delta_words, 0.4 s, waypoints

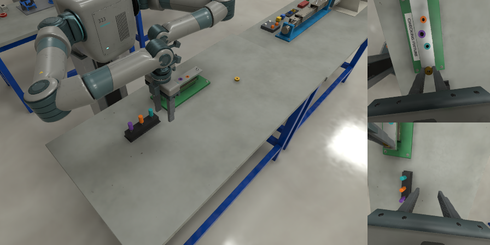R -76 675 639, 0 100 0, 71 0 -71, 62. L -98 749 873, 0 100 0, 71 0 -71, 25. Base. Camera 843, 0 75 66, 100 0 0

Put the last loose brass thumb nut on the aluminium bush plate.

R right 1 away 1 tipaway 0 L up 4 tipaway 0 open 15 B500500500
